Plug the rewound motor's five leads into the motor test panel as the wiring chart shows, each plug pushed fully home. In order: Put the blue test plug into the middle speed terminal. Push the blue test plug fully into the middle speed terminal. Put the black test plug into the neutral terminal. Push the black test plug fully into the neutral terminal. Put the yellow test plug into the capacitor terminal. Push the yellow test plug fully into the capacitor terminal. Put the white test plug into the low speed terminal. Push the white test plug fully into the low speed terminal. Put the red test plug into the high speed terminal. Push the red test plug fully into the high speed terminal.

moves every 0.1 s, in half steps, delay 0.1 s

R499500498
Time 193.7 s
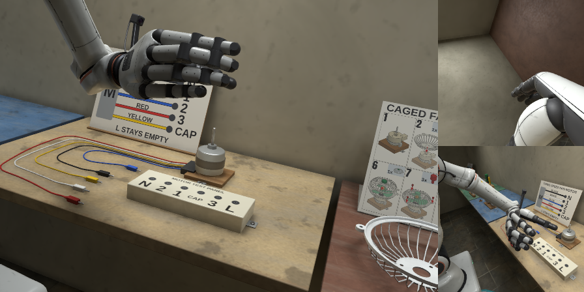C519 R506523414599508487491458410136t521485675i530648677m506649678r482650673l460647646e425466378

Ri499500500m500497500
R501498497i497500500m500473498r500485502l500497502
Ri494500500m501437479r501441491l502469509
Ri493500499m502423446r502416458l509424494
Rm503443439r503428424l511413455
Rm502476455r501466433l506444432
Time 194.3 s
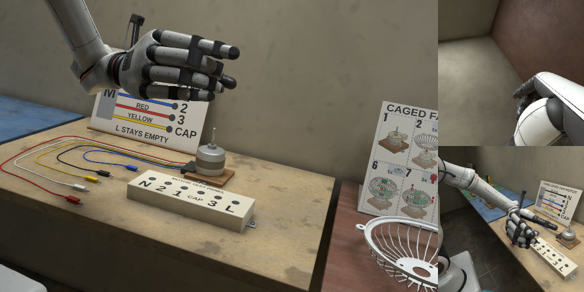C519 R506523414599508487491458410100t521484675i523644678m507567629r484563631l468571640e425466378

Rm501495482r501493464l502483451
Rm500498491r501500491l501500480
Ri499501500m500500494r501500497l501501493
R502510506504506505500t500506501i499496500
R503530518509514511500t500511501i500490500
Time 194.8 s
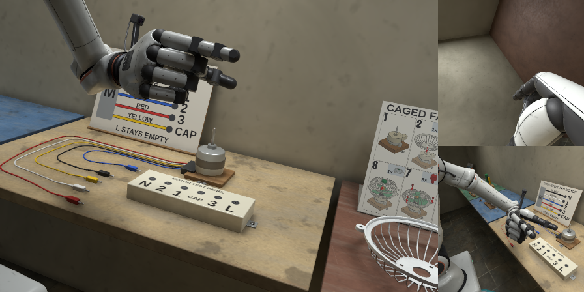C519 R506524414598510485490459409095t521486676i521643678m508562606r486557594l470555586e425466379

R506544528513520514500t500513501i500488500l500501499
R507548532516520517500t500513500i500489500
R508550534518520521500t500512500i500488500
R506550534518520523500t500513500i500488500
R507548536520518522500t500513500i500489500
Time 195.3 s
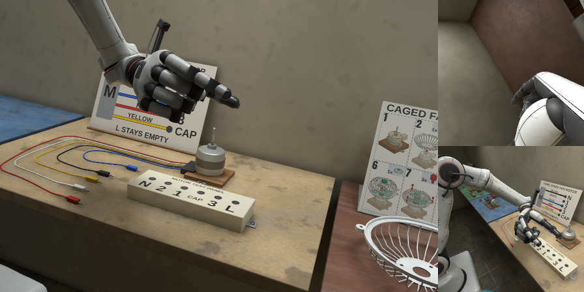C519 R507538423590528468477470407065t522506677i521622678m509562606r486557594l469555585e431474393

R509546535521516524500t500512500i500488495
R509544537521514524500t500510499i500488489
R509540542523512523500t500509494i501488482
R509536546524512525500t500510487i502489484
R510534548524510525500t500509485i502490490
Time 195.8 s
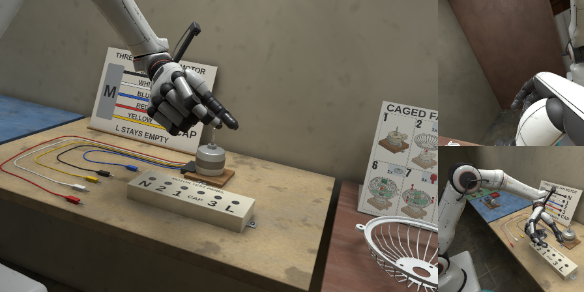C519 R509552434576553462466483407036t522524671i523602660m509562606r486557594l469556585e437482403

R513530551525508524500t500503491i502490496
R514524553527508523500t501505490
R513512555527506523500t502510493i501494499
R513502555525504522500t502511494i500495500
R512494554527502521500t501509498i500495500
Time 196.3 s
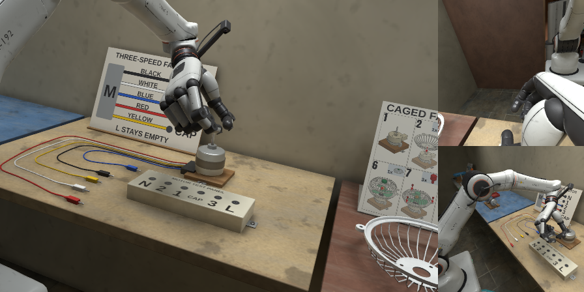C519 R511560450559575470459496409018t524537655i525591656m509562606r486557594l469556585e443491409

R512488554526502519500t501506500
R509486537519500514500t500502500
R506492515t500501500
Rt500502500
R500496500502498499500t500501500
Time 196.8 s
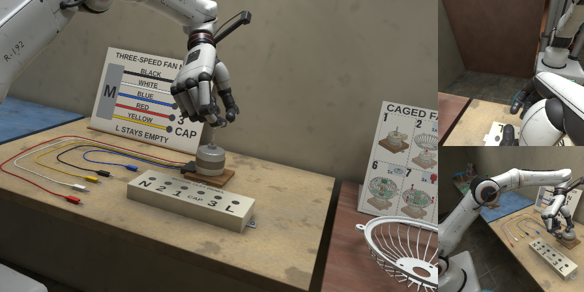C519 R512559458551584479458503409012t524542655i525589657m509562606r486557594l469556585e447494411

Rt501504498i501495498m500500498r500501499l501500499
Rt500501499i500498499m500500499r500501500l501500500 B501503500
Rt501506498i501494498m500500497r500501497l501500498 B502511500
Rt500501501i500502501m500500502r500500501l500500501 B505523500
Rt500502500i500498500m500500501r500500499l500500499 B507534500
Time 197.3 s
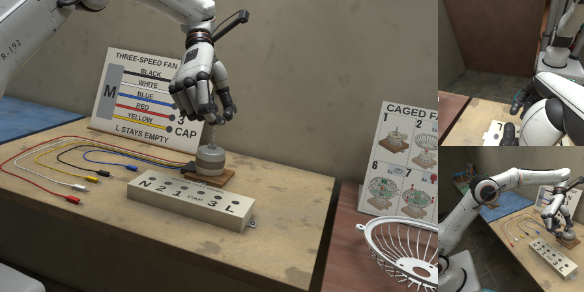C519 R509559461550584480458504409004t525547653i526585656m509562603r486557592l470556584e442494414

Rt499498501i499503501m500500502r500500502l500500501 B509543500
B510551500
Rt500499501 B512558500
B513561500
B513563500
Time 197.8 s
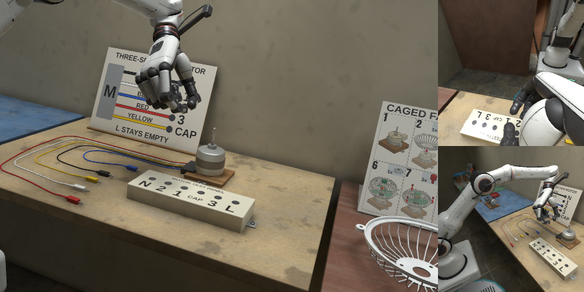C519 R485559479551584480459503409007t524546655i525587657m509562605r486557594l470556585e419494431

B513563500
B512561500
B511556500
B510551500
B509543500
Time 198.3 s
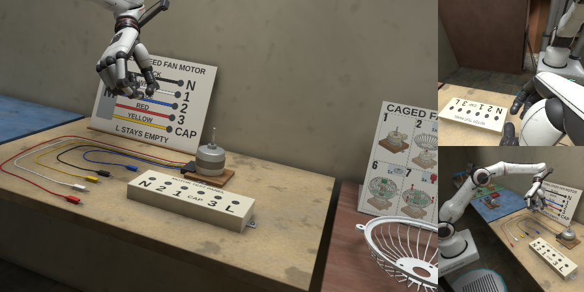C519 R458559498551584480458503409007t524546655i525587657m509562605r486557594l470556585e392494450

B507532500
B505522500
B502511500
hold
hold
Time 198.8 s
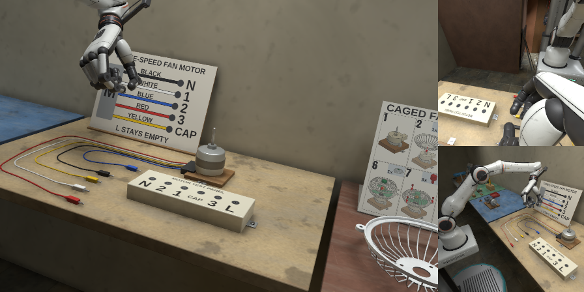C519 R450559505551584480458503409007t524546655i525587657m509562605r486557594l470556585e384494457

hold
hold
R499500498
R501508497e500510500
R501520497e500522500
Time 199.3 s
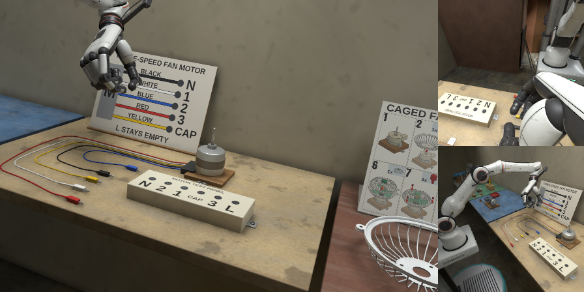C519 R450559505551584480459504409007t524546655i525587657m509562605r486557594l470556585e384495457

R501532497e500534500
R498542496e500540500
R498550496e501544502
R499548498e501544502
R499540498e501542502
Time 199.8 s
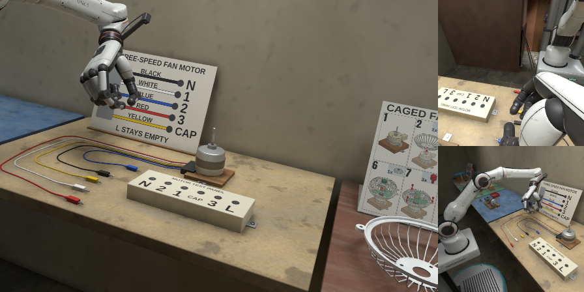C519 R450572504551584480458503409007t524546655i525587657m509562605r486557594l470556585e384505457

R499536498e500542500
R499538498e500544500
R499540498e500544500
R501542497e501544502
R501540497e501542502
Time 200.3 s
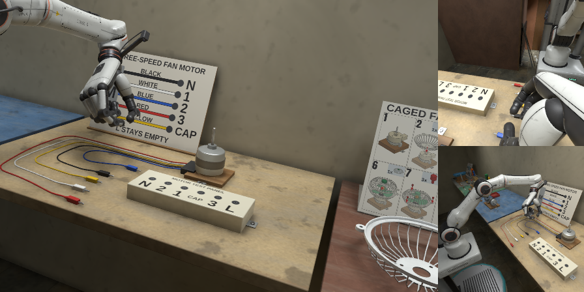C519 R450583504551584480458503409007t524546655i525587657m509562605r486557594l470556585e384517457

R499538498e500540500
R499536498e500540500
R499538498e500542500
R499536498e500542500
R499528498e500540500
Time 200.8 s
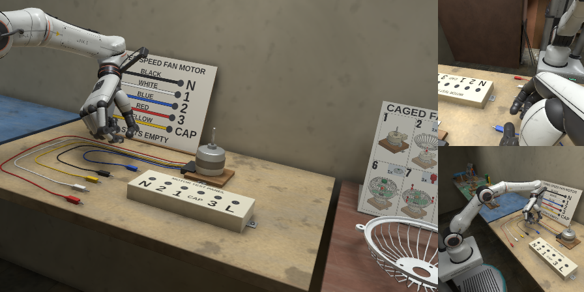C519 R450594504551584480458503409007t524546655i525587657m509562605r486557594l470556585e384528457

R499516498e500528500
hold
hold
hold
hold
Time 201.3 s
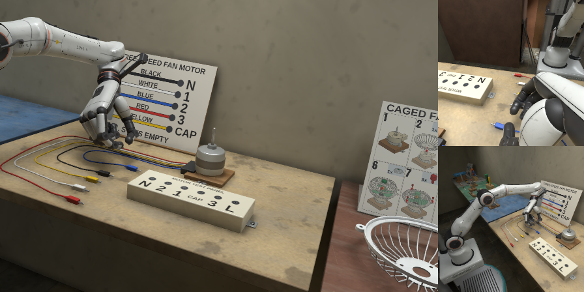C519 R450596505551584480458503409007t524546655i525587657m509562605r486557594l470556585e384531457

hold
R508524492
R514546487
R516556487500498500500
R512552488
R507542491
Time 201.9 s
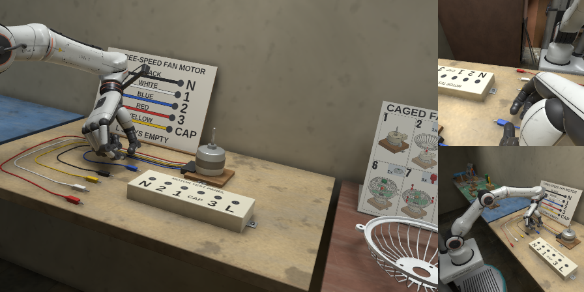C519 R453606502551584480459503409007t524546655i525587657m509562605r486557594l470556585e386533457

R502530495
R501514497
hold
hold
Rt500506500i500496501
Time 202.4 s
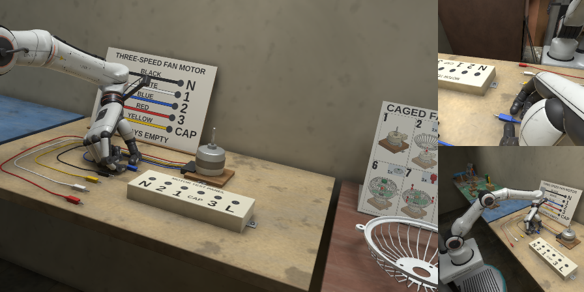C519 R454611502551584480459503409007t525546655i525587656m509562605r486557594l470556585e386533457

hold
hold
Rt500503500i500496501
Ri500496501
Rt499502500
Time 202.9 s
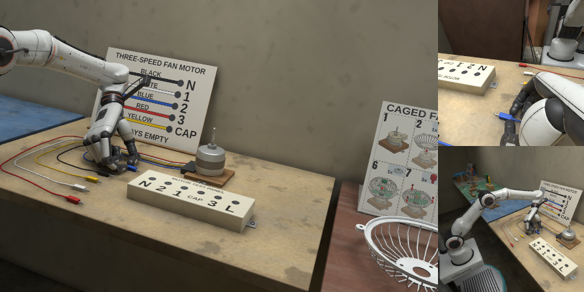C519 R453611502551584480459503409000t525552655i526584656m509561605r486557594l470556585e386533457

Rt500502498i500497499r500500499
Rt501509495i502490496m500500497r500500496l501500497
Rt502516491i503484491m500500495
R500506500t502518491i503483491r500500496l501501496
R500498500502500499500m500500495r500500496l501501496
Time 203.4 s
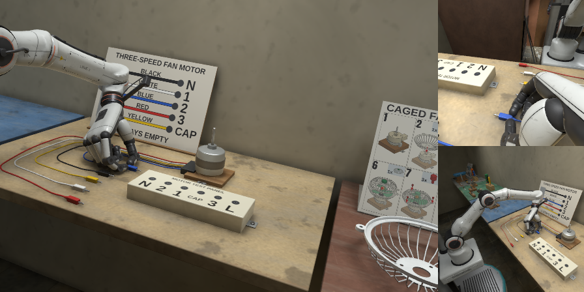C519 R453611502551584480459503409000t525553654i526581655m509562601r486557591l470556582e386533457

R500486500504504500500m500500496r500500496
R502472499512510503500m500500496r500501496l501501497
R504460498521514508500t502514493i503486493m500500496r500501496l500501497
R508458494527518512500t501510495i502490495m500500496r500501496l500501497
R514460492529520512500t501512494i502488494m500500496r499501496l500501497
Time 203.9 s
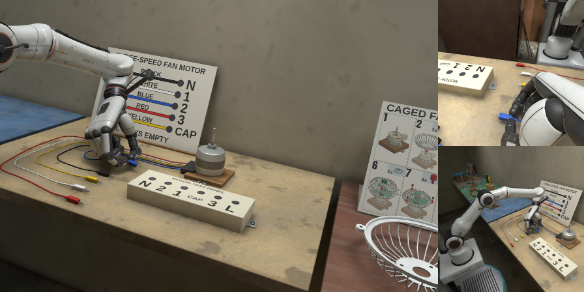C519 R454605502546588486452511413000t525554654i526581656m509562595r486558585l470558577e388529453

R519464489529520512500t502514493i502486493m500501496r499501496l500501497
R523468488530520513500t502516492i503485492l500501497
R528476484530520513500t503518491i504483491m500502498r500502498l500501498
R531480480529520512500m500502498
R534486477529520512500i502482490m500501499r500502499
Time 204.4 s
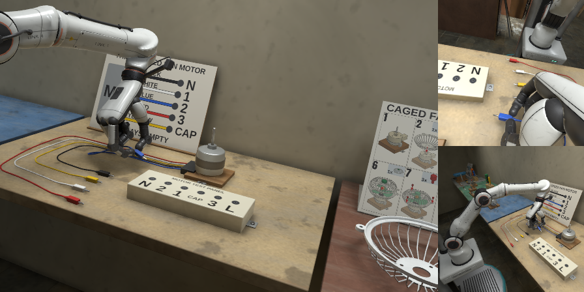C519 R459598500534594503433526430000t525554654i529581656m509563590r486559580l469559572e394524443

R533488475530518513500
R533492475530518513500
R533494475529518512500
R532494473529520512500
R532494473529520512500
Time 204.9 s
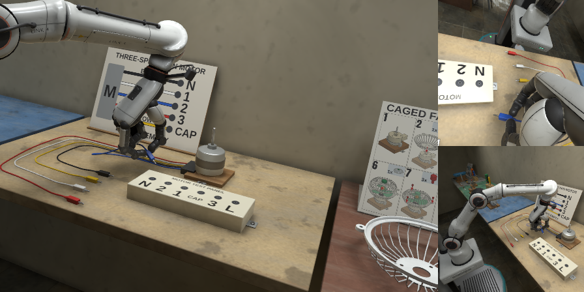C519 R468596495525594522419533452000t524554654i526581656m509564589r486561579l469560572e400520432

R530494474529518512500
R530498474529518512500
R532496473529520512500
R531496471529520512500
R531494471529520512500
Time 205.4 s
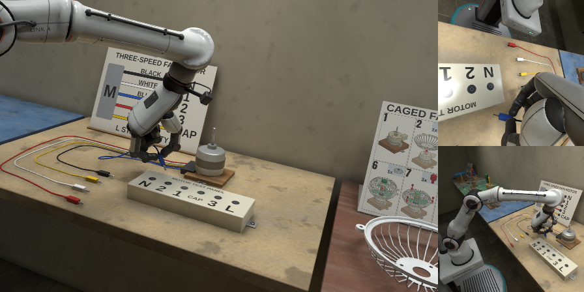C519 R477594490521588542408532478000t524554654i526581656m509564589r486561579l469560572e404518421

R529496470529520512500
R526494469529520512500
R523492466531520511500
R520488465531520511500
R515486463529520512500
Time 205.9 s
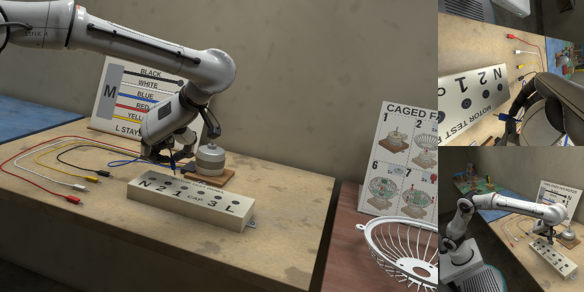C519 R484592483521577561403523504000t524554654i526581656m509564589r486561579l469560572e407517411

R506484463528518510500
R499484463528518510500
R495484463527520512500
R492488460527520512500
R488494462525516509500
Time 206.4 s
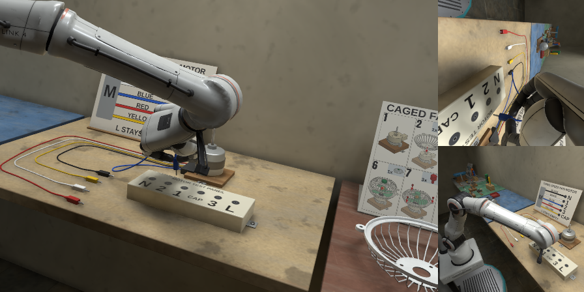C519 R486587474527561574404508528000t524554654i526581656m509564589r486561579l469560572e403513401

R488500466518512507500
R490502476509506505500
R493500490503502503500
Rt503516492i503484491r499501499
Rt503512494i502488494m500501499l500500499
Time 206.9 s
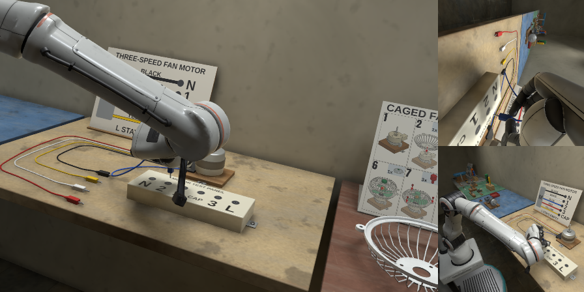C519 R484587468530553579407500536000t524554654i526581656m509564589r486561579l469560572e401511398

Rt502507496i501492496m500501498r499501498
Rm500500499r500501499
hold
R497498499m500499501l501500501
hold
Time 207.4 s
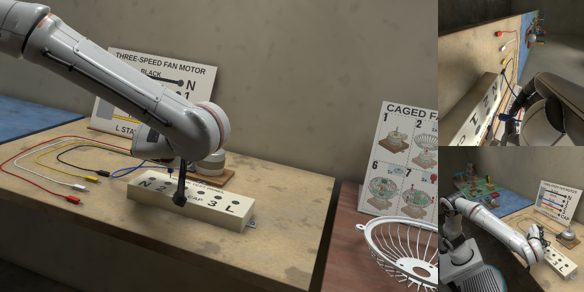C519 R484587468530554579407500536000t524553654i526581656m509564588r486562578l468560572e402511398

R497498499
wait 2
R496504500
R494510501
R494512502501500502500
R496510502
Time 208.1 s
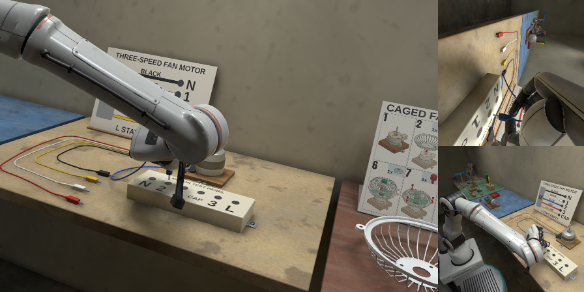C519 R483589468530554579407499536000t524553654i526581656m509564588r486562579l468560572e402511398

R498510501501500502500
R498508501
R498508501
R497508499
R497510499
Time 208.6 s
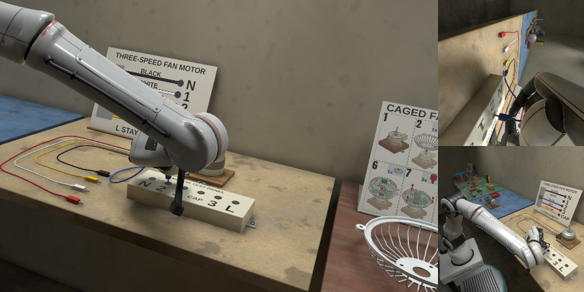C519 R483591468529554579407498536000t524553654i526581656m509564588r486562579l468560572e403512398

R498512501t502510496i502490495r500500501
R498512501t502512495i502489495
Rt502514493i502487493
Rt503516492i503485492
Rt503517491i503483491
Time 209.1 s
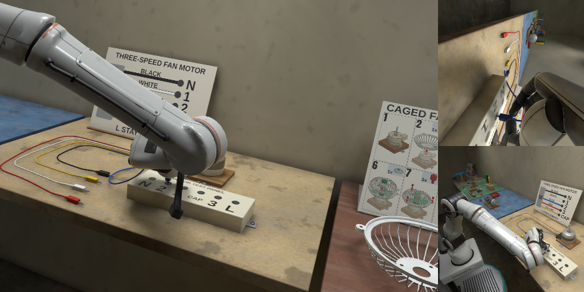C519 R483593468529554579407498536000t524553654i526581656m509564588r486561580l469560572e403512398

R500504500t503518491m500500501
Rt503513494i503488493m500499504r500499502l501499502
R498502501t502502498i501497498m500497510r500498504l502497507
R498500501t501495500i500504500m500500511r500497512l502495508
R498500501498500501500t501493501i499505501m500501510r500497510l501497509
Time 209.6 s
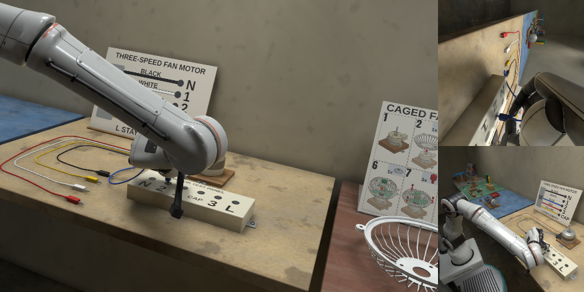C519 R483593468529554579407498536000t524552653i526582656m509561597r486559585l470556578e403512398

R501492502488500503500t500493501i498505501m500500507
R501482502478500505500t500497501i499503501m500499505r500500503l500501504
R502476504473502507500i500501500r500500502
R500480504475502507500t500501500i500499500
R499488503485500504500
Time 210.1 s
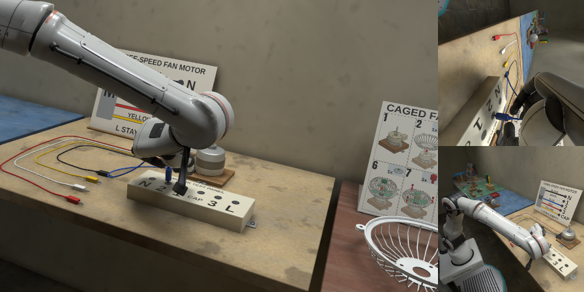C519 R484590469526569567407500537006t525547655i525587657m509562605r486558593l470556585e402512401

R497496499494500502500
hold
hold
R500498500
Rt500504500i501495500
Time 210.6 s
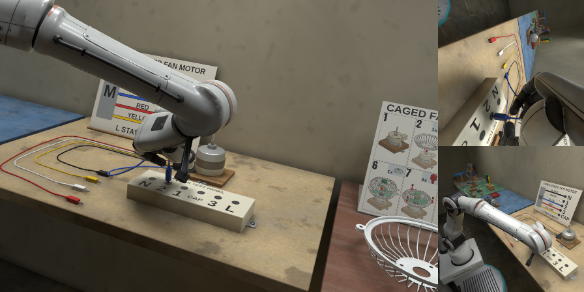C519 R484590468526571566407500537005t525547654i525586657m509562605r486557593l470556585e402512401

hold
Rt500504500i501495500
Rt500503500i501495500
Rt500503500i500495500
Rt500503500i500495500
